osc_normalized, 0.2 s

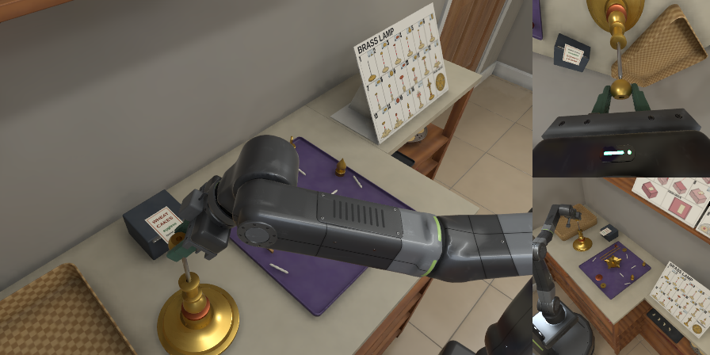R 609 272 284, 52 33 -79, -54 84 0, 36. Base. Camera 265 489 835, 43 -54 -72, -78 -63 1

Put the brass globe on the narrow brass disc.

[0.000, -0.001, -0.074, 0.000, 0.000, 0.000, 0.99, 0.000, 0.000, 0.000]
